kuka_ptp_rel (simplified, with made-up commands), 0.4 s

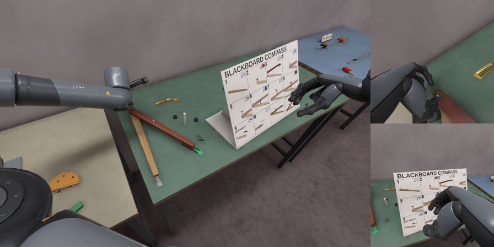R joints -48 137 49 112 138 -23 22, 564 -153 244, -12 49 -87, 97 25 1, 35, tips 16 21 124, 26 72 125, 6 72 125, -13 40 67. L joints 66 90 -94 110 48 -59 110, 569 441 55, 2 -8 -100, -60 -80 5, 17, tips 17 -23 108, 26 -69 109, 6 -44 74, -13 -40 67. Torso joints 617. Base. Head 19 49. Camera 124 26 569, 62 22 -75, 33 -94 0

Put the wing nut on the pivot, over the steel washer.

R: GRIP(34.9)
L: PTP_REL {A1 1.02, A2 1.35, A3 1.11, A4 1.16, A5 1.76, A6 -1.29, A7 -1.61}
